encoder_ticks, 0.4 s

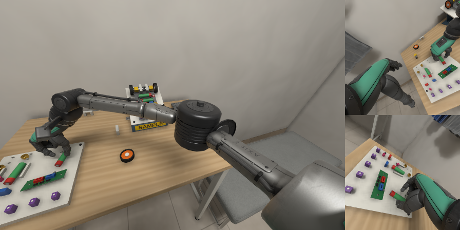R joints 94 -5 -85 58 93 -56 -19, 533 215 900, 0 0 -100, 21 98 1, 16, tips 15 25 124, 15 68 125, 6 44 74, -10 40 66, -21 39 60. L joints 38 79 11 115 81 -96 22, 445 396 1104, 0 0 -100, -100 0 0, 96, tips 15 12 123, 21 -106 124, 4 -106 125, -12 -107 122, -28 -104 102. Torso joints 202. Base. Head -20 26. Camera 164 -32 1266, 75 -31 -58, -34 -94 6
3118,1996,1084,2713,3105,1412,1835,16,15,25,124,15,68,125,6,44,74,-10,40,66,-21,39,60,2481,2946,2175,3355,2968,952,2303,96,15,12,123,21,-106,124,4,-106,125,-12,-107,122,-28,-104,102,202,0,0,2048,1816,2343

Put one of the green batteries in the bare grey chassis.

3096,1993,1079,2701,3095,1427,1826,16,15,25,124,15,68,125,6,44,74,-10,40,66,-21,39,60,2481,2946,2175,3355,2968,952,2303,96,15,12,123,21,-106,124,4,-106,125,-12,-107,122,-28,-104,102,202,0,0,2048,1816,2343
